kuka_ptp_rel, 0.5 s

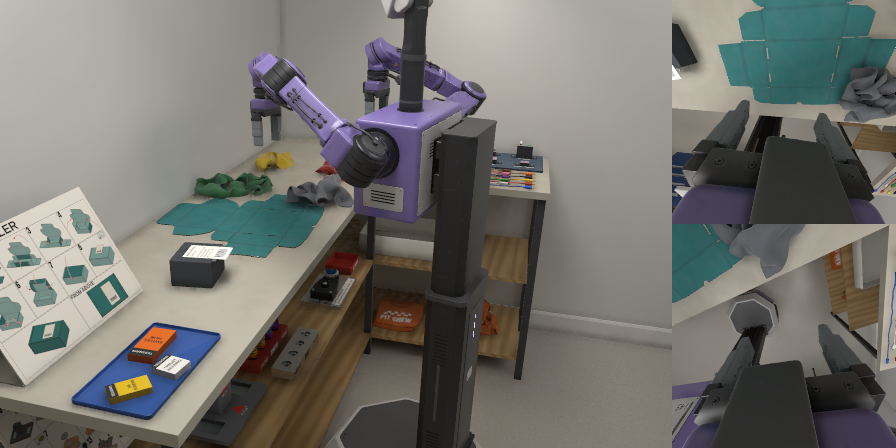R joints 80 98 132 130 -5 -150 99, 313 -376 314, 0 0 -100, 0 -100 0, 94. L joints 125 -6 58 58 -7 -108 89, 524 -48 285, -6 6 -100, 6 -100 -6, 94. Torso joints 789. Base. Camera -544 1547 768, 43 -82 -37, -88 -47 1

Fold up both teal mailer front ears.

R: PTP_REL {A1 -0.03, A2 0.00, A3 0.16, A4 -0.08, A5 0.30, A6 -0.26, A7 0.19}
L: PTP_REL {A1 -23.80, A2 10.00, A3 16.22, A4 11.31, A5 -34.76, A6 5.50, A7 16.19}
